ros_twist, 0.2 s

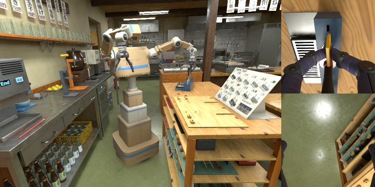R 489 -282 1141, 0 0 -100, 0 100 0, 126, tips 0 -74 146, 0 74 147. L 248 687 1019, 9 -14 -99, 79 62 -2, 0, tips 0 8 145, 0 -7 146. Base. Camera 1473 -679 1296, -84 45 -30, 48 87 -4

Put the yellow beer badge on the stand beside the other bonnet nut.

right_twist: {linear: {x: 0.000, y: -0.002, z: 0.000}, angular: {x: 0.00, y: 0.00, z: 0.00}}
right_gripper: {position: 0.126}
right_thumb: {thumb_x: 0.000, thumb_y: 0.000, thumb_z: 0.000}
right_index: {index_x: 0.000, index_y: 0.000, index_z: 0.000}
left_twist: {linear: {x: -0.001, y: 0.000, z: -0.003}, angular: {x: 0.00, y: 0.00, z: 0.00}}
left_gripper: {position: 0.000}
left_thumb: {thumb_x: 0.000, thumb_y: 0.000, thumb_z: 0.000}
left_index: {index_x: 0.000, index_y: 0.000, index_z: 0.000}
cmd_vel: {linear: {x: 0.000, y: 0.000}, angular: {z: 0.00}}
